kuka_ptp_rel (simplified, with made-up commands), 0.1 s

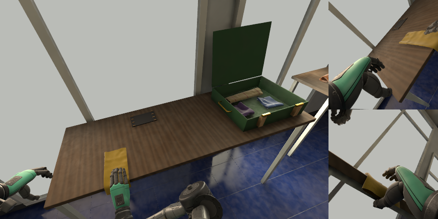R joints 45 26 -107 88 -61 -91 122, 471 -50 -1, 89 -1 -46, 46 0 89, 80, tips 15 -1 125, 21 94 126, 4 94 125, -12 95 122, -28 96 107. L joints 103 72 -123 117 49 -27 44, 489 227 99, 15 -7 -99, -89 42 -17, 65, tips 15 -7 124, 21 -87 125, 4 -87 126, -13 -87 122, -28 -89 109. Torso joints 324. Base. Camera 54 -214 700, 75 -18 -63, -29 -95 -8

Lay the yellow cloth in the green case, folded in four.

R: PTP_REL {A1 0.07, A2 0.36, A3 0.05, A4 0.81, A5 -0.05, A6 -0.14, A7 -0.43}
R: GRIP(80.0)
L: GRIP(65.1)
